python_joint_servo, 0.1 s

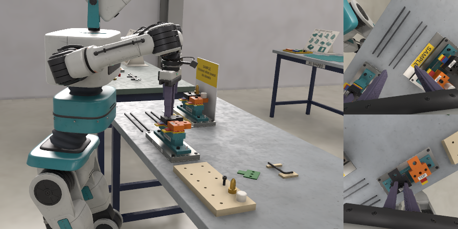R joints 109 5 -98 101 -72 80 106, 345 49 127, 0 0 -100, -22 -97 0, 18. L joints 100 71 -83 130 -77 100 -137, 330 280 152, 0 0 -100, 30 95 0, 87. Torso joints 366. Base. Camera 455 -1417 546, -6 96 -28, 100 8 5
right.servo_j([1.910, 0.085, -1.715, 1.766, -1.253, 1.403, 1.855])
right.gripper.move(0.018)
left.servo_j([1.740, 1.239, -1.445, 2.274, -1.345, 1.748, -2.388])
left.gripper.move(0.087)
torso.move(0.366)
base.move(0.000, 0.000, 0.000)

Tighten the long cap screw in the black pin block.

right.servo_j([1.864, 0.089, -1.673, 1.763, -1.294, 1.450, 1.362])
